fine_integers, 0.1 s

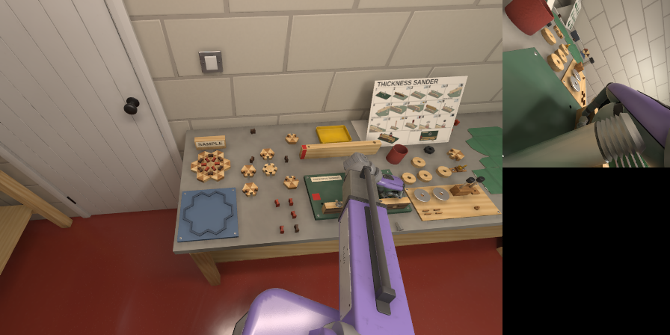R 629 -166 47, -24 -44 -87, 34 -87 35, 0, tips 15 35 121, 16 63 122, 6 33 79, -8 29 71, -16 31 62. Base. Camera 26 196 831, 57 20 -80, 33 -94 0
62922,-16635,4722,26602,4059,-4334,0,1510,3533,12064,1614,6252,12215,636,3298,7913,-787,2889,7129,-1632,3068,6217,0,0,0

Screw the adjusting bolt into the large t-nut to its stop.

62960,-16531,4680,25606,3675,-3784,0,1612,4532,11708,1760,5173,11941,736,3194,7513,-787,2790,6727,-1591,3005,5948,-19,-3,0
